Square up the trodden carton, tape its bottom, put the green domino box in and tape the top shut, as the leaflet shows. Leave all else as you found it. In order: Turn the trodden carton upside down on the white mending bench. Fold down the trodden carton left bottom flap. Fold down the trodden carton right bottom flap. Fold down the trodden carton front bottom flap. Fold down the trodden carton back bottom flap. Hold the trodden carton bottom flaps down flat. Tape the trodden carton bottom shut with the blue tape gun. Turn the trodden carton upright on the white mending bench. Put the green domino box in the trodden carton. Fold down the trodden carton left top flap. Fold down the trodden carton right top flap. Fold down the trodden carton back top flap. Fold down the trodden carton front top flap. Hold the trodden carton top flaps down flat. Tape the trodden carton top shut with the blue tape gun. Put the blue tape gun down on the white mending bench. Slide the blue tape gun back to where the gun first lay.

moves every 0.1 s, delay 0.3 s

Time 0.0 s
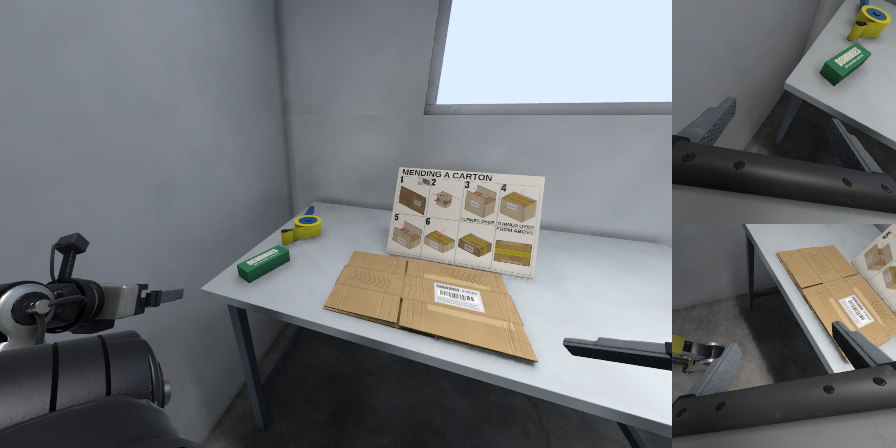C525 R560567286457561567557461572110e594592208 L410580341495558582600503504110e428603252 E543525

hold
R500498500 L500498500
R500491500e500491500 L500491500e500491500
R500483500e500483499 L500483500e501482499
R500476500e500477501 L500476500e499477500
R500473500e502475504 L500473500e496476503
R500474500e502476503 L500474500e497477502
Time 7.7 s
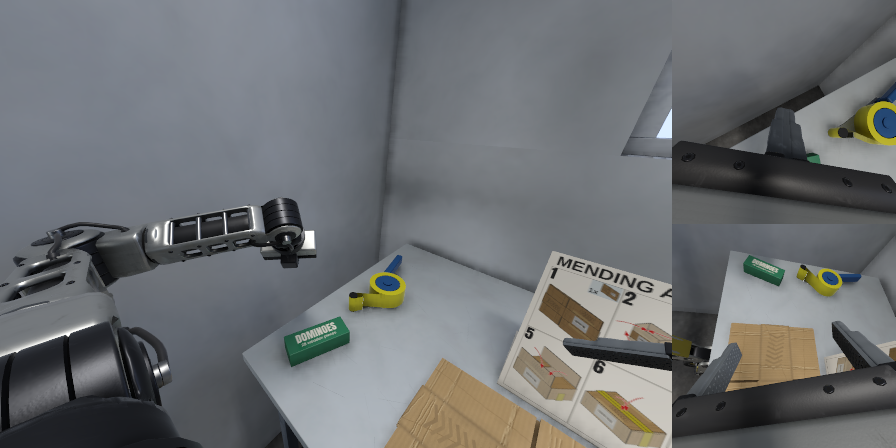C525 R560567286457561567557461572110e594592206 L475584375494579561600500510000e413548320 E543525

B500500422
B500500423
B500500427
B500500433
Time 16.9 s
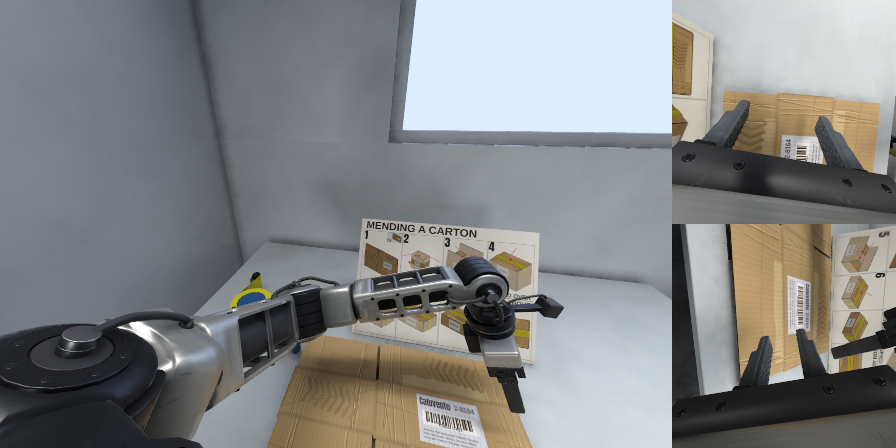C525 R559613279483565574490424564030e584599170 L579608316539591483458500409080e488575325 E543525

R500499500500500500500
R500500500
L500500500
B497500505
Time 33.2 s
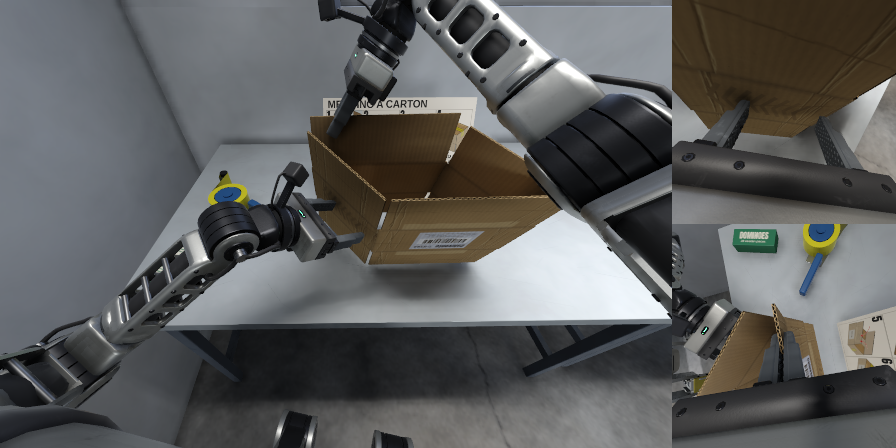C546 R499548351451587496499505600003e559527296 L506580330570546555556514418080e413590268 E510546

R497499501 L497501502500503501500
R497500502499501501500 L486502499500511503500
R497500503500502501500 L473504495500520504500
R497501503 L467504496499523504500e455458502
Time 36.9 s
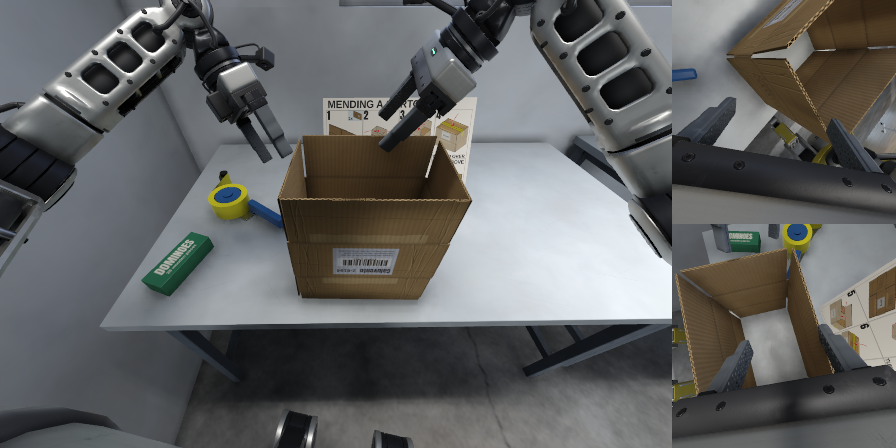C546 R523543343444582515510488599080e589538288 L477555343544586473553451431110e411538305 E510546

R536505484498500504500 L515494503503481516500e516476506
R535510485497500505500 L515495502503480516500e518477505
R531514488497500505500 L516494502504480515500e518475503
R526520490496499506500 L516494502506480514500
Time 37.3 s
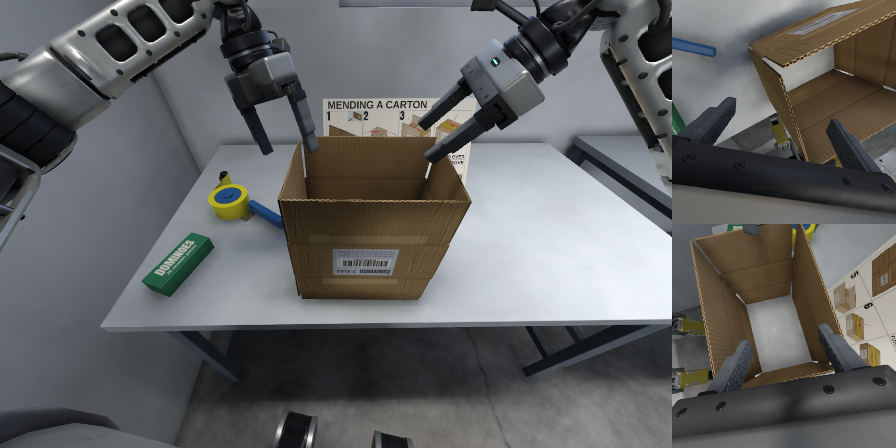C546 R538544336440579514510490599080e601543281 L482552345526595483580469449110e417526309 E510546

R521525492496500507500 L516494501507479513500
R518528495495500507500 L515494501506480511500e521478501
R510519497 L510496500504488507500e514481499
R503507499
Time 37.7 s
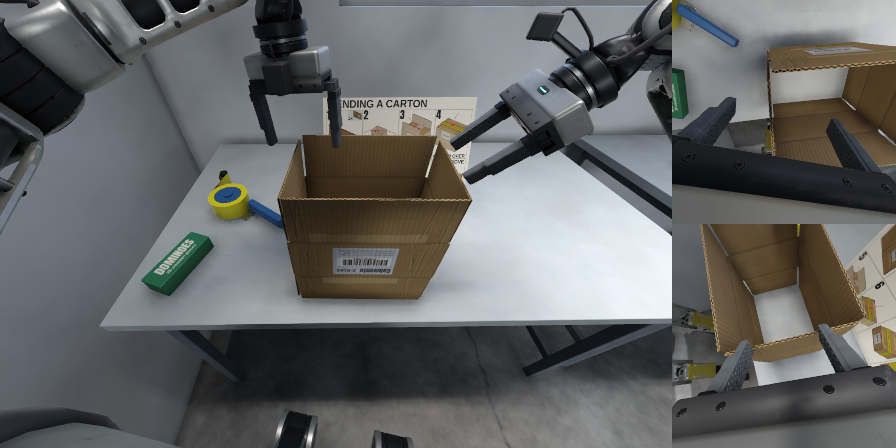C546 R552552331433573510511497599080e611552269 L490549346506600496597493479110e428515311 E510546

hold
hold
R503501507500495500500 L499500495500495500500
R505504512500491500500 L498503490500490500500
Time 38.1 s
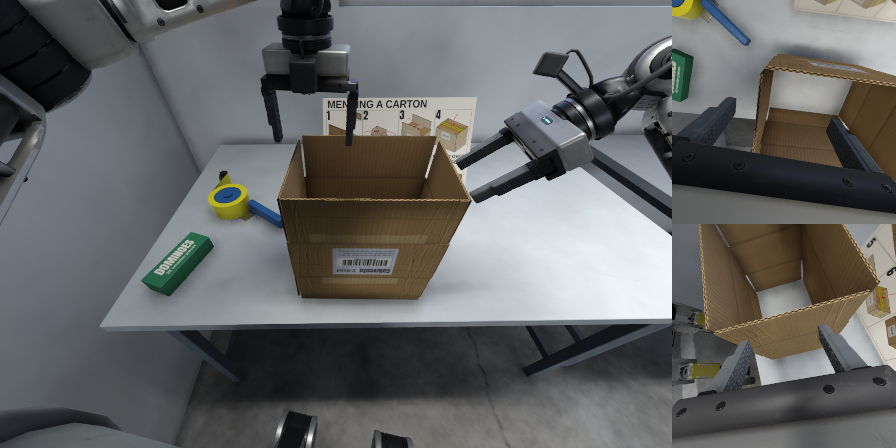C546 R555557330430571508511500599080e612555266 L492548346500600500599500489110e431510311 E510546

R499511509500493500500 L501521493500492500500
R492517503500497500500 L507538497
R483513501 L519531499
R475505501 L529512500
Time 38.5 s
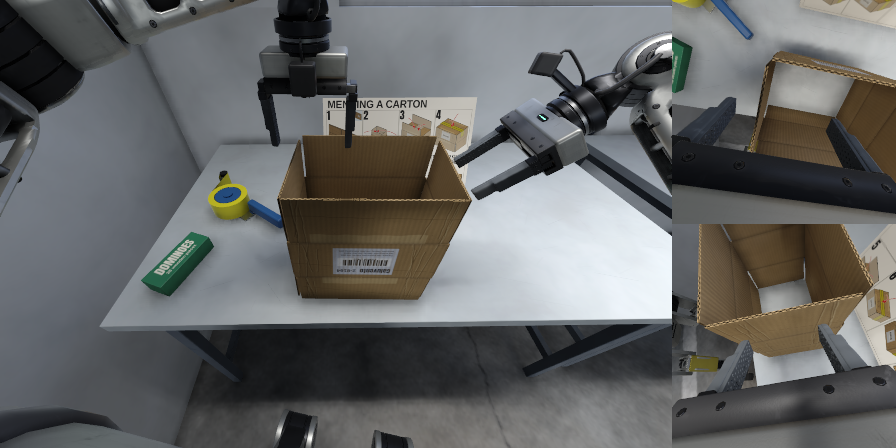C546 R555559333429571502502500600080e609554270 L492552343500600500600500499110e429511311 E510546

R475501500 L529503499
R478503500 L523504499
R479506500 L520506500
R480509500 L518507500
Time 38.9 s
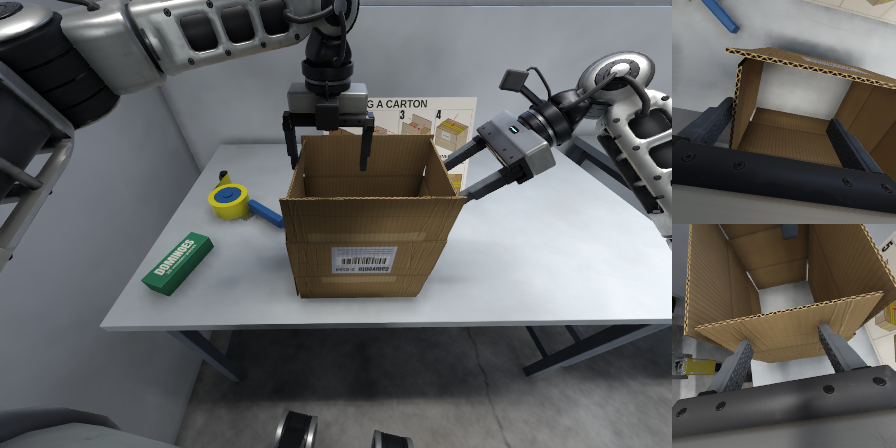C546 R547563334430571502502500600080e606556272 L501560343499600500600501499110e437515313 E510546

R483510499 L516508500
R484512499 L513508500
R486514499 L512509500
R487515499 L512512500
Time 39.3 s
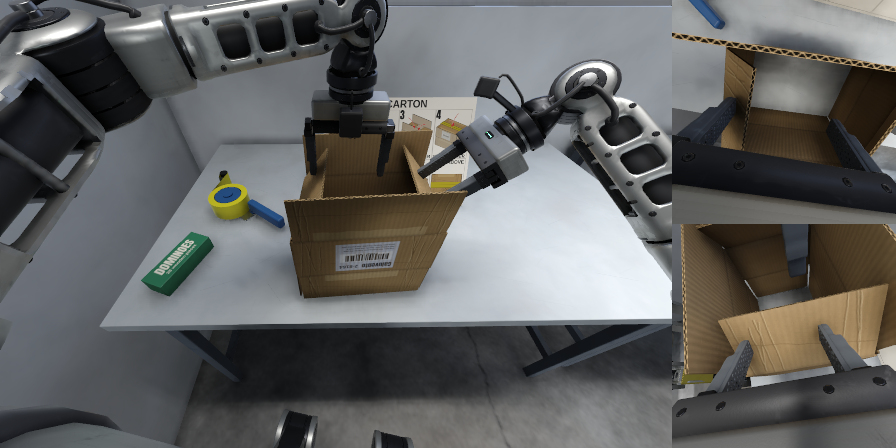C546 R540566334430571502503499600080e604558273 L508563343499600500600501499110e443516314 E510546

R490515499 L513516500500500498500
R491515499 L513519500
R492514500 L511522500
R495509499499500500500 L510524499
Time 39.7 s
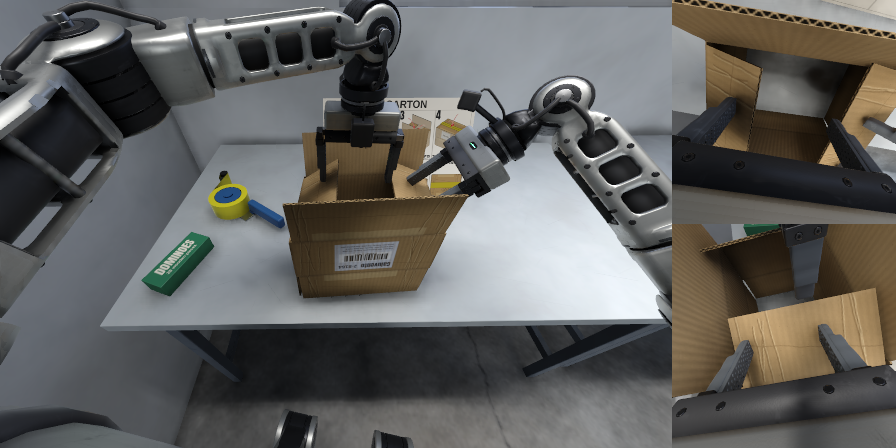C546 R537570334430571502502499600079e602560273 L512567343498600500600502499110e447518315 E510546

R505488494499502499500 L509525499
R517463487499505498500 L508525500
R526445481500508497500
R521445472500508496500
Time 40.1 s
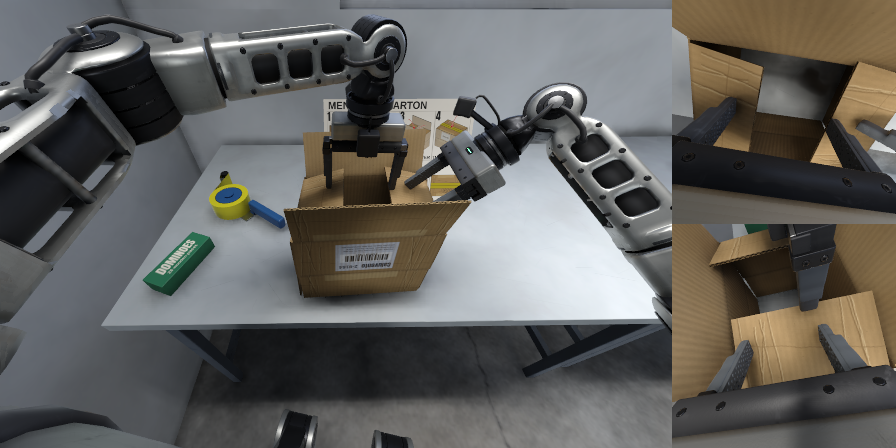C546 R537569332431572501502500600080e603560273 L515572343499600500600501498110e449520315 E510546

R505461459499510495500 L499502500
R489477448498512495500
R479490442498512494500
R473498443498512494500
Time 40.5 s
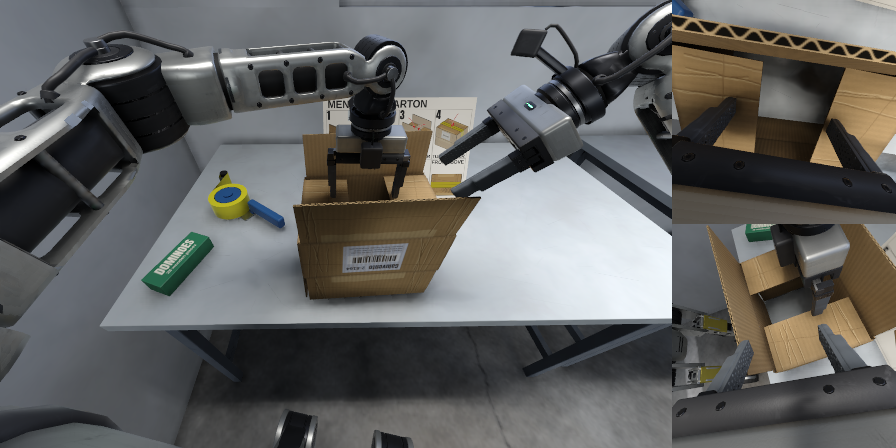C546 R544549320436576510515500599080e612551268 L516575342500600500600500498110e449522315 E510546

R463510454498511495500
R454521469498508497500e483505521
R448531487e470514529
R450534503
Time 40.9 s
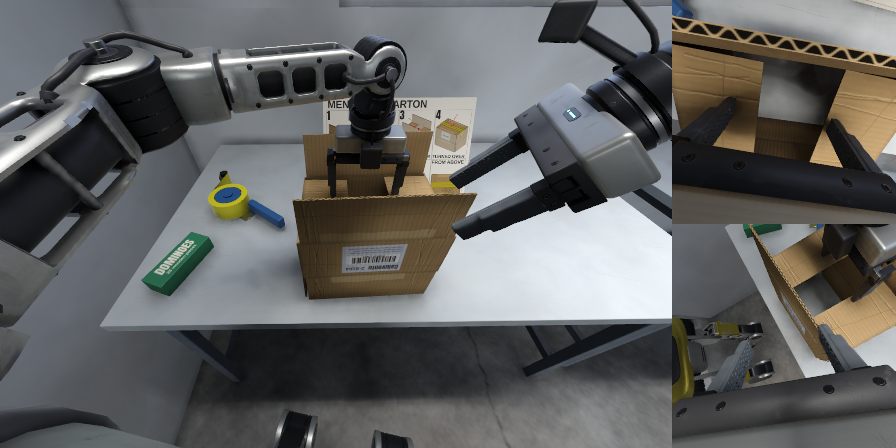C546 R533548298445581519533499595080e615547265 L516575343500600500600500499110e449522315 E510546

R468523519500500500500
R489509529
R500503530
R501504526
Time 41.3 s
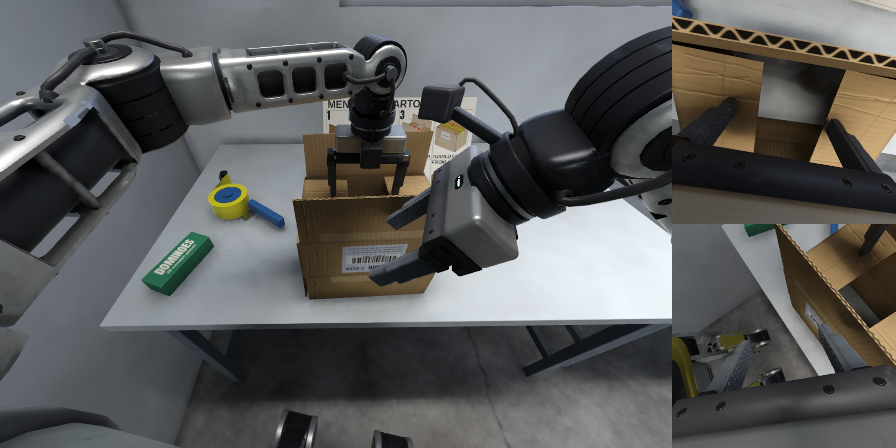C546 R514559297447582520536500593080e604553276 L516575342500600500600500499110e449522315 E510546

R502508523
R502512522
R502516521
R502520519
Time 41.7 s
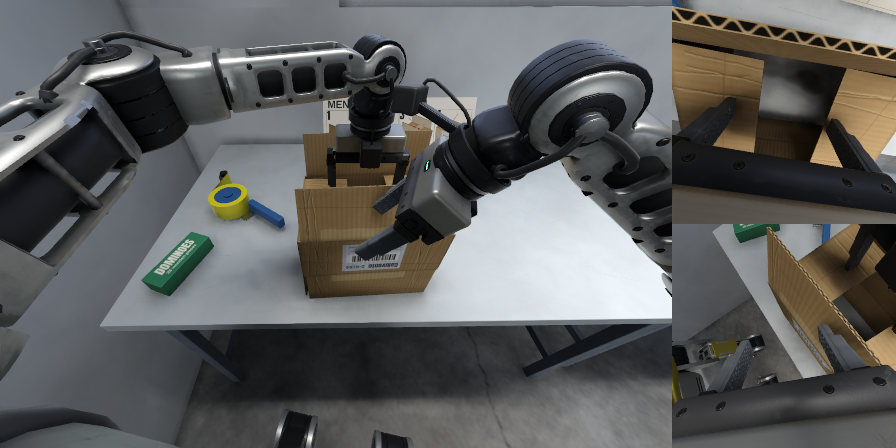C546 R514560306447582520535500594079e602553277 L516575343500600501600500499110e449522315 E510546

R503523516
R503524512 L499500499
R504523508 L500481502
R504520505 L500460505
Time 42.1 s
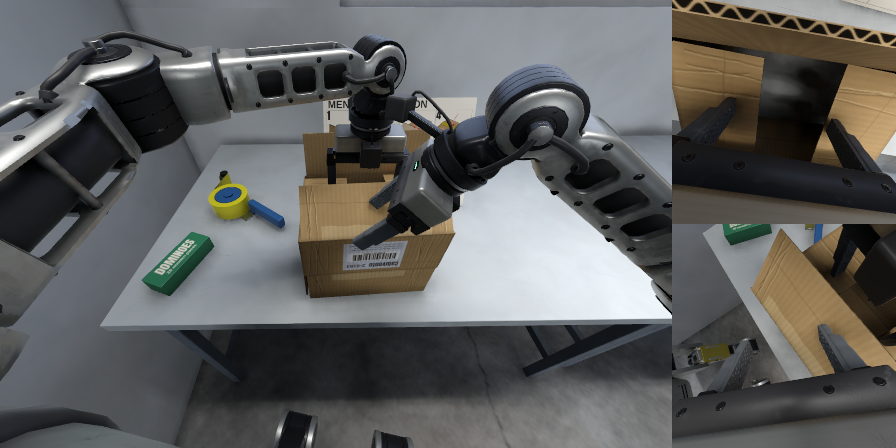C546 R514567314446581521534499594079e601556276 L516575343500600501600500499110e449522315 E510546

R503514502 L501447507
R502509501 L501447510
L501454520503500500500
L499463533508500500500
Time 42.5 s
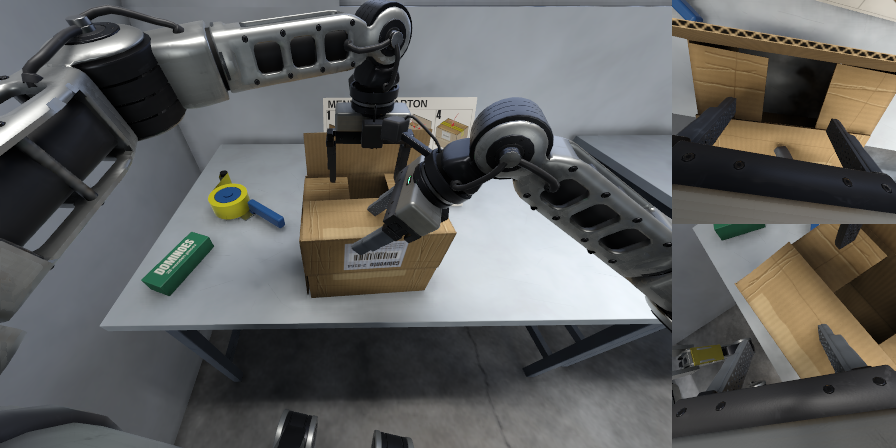C546 R514573316446581521535498594079e601559275 L516561344500600500600500499110e451515314 E510546

L497480546512500500500
L496498550514500500500
L497522531511500500500
L499538505506500500500
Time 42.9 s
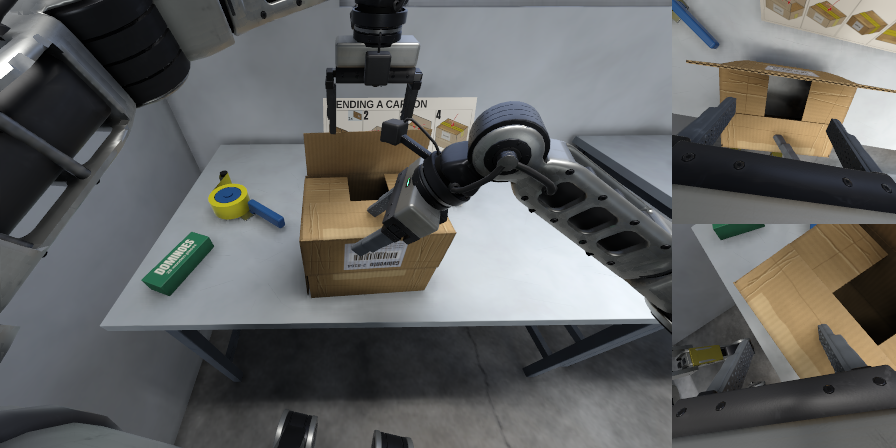C546 R514573316446581522535498594079e601559275 L516545354501600508600500499110e456508312 E510546

L499530481
L499517466
L498520468495500503500
L497522475492500504500
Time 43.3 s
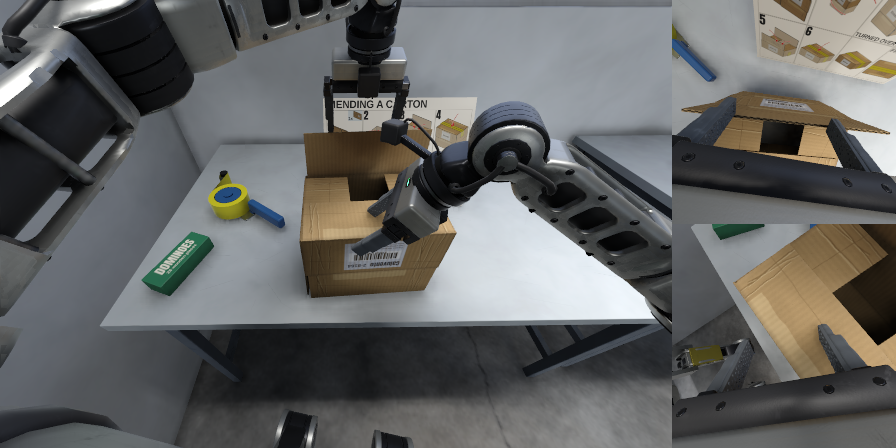C546 R514573317446582522535498594079e601559275 L515552362503598522600498499110e453511314 E510546

L496525479490499504500
L495528480490498504500
L494531484490497504500
L494532487490497504500
